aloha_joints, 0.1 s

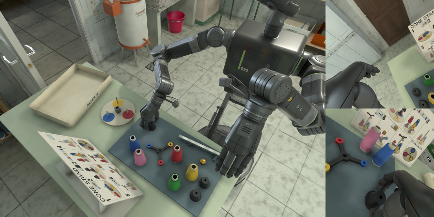R joints 30 58 -34 116 34 -80 55, 464 -329 38, 0 0 -100, 96 -26 0, 44, tips 15 17 124, 24 76 125, 6 76 125, -10 40 66, -21 39 60. L joints 95 8 -46 64 43 -105 37, 603 71 380, 0 0 -100, -100 0 0, 96, tips 15 12 123, 21 -106 124, 4 -106 125, -13 -107 122, -28 -104 102. Torso joints 338. Camera 938 78 941, -51 -36 -78, -56 83 -1
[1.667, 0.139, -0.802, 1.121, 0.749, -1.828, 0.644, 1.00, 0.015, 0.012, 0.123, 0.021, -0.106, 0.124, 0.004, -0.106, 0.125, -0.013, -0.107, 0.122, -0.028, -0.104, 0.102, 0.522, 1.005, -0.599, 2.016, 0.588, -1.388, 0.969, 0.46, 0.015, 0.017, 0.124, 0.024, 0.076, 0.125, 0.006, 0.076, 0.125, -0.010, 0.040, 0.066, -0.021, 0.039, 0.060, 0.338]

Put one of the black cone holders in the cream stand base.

[1.665, 0.139, -0.802, 1.122, 0.749, -1.828, 0.645, 1.00, 0.015, 0.012, 0.123, 0.021, -0.106, 0.124, 0.004, -0.106, 0.125, -0.013, -0.107, 0.122, -0.028, -0.104, 0.102, 0.533, 1.009, -0.614, 2.014, 0.586, -1.391, 0.978, 0.36, 0.015, 0.022, 0.124, 0.024, 0.071, 0.125, 0.006, 0.071, 0.125, -0.010, 0.040, 0.065, -0.020, 0.039, 0.060, 0.339]
